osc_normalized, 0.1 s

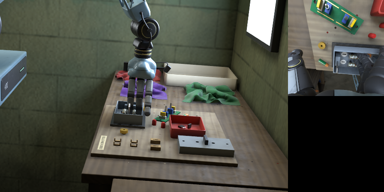R 547 409 854, 1 6 -100, -7 -100 -6, 152, tips 0 -112 163, 30 126 155, 0 75 179, -30 74 178. Camera 444 -1261 1326, 7 96 -26, 100 -5 7

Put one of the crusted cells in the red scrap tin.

[0.002, 0.000, 0.018, 0.000, 0.000, 0.000, -1.00, 0.000, 0.000, 0.000, 0.000, 0.000, 0.000, 0.000, 0.000, 0.000, 0.000, 0.005, -0.009]
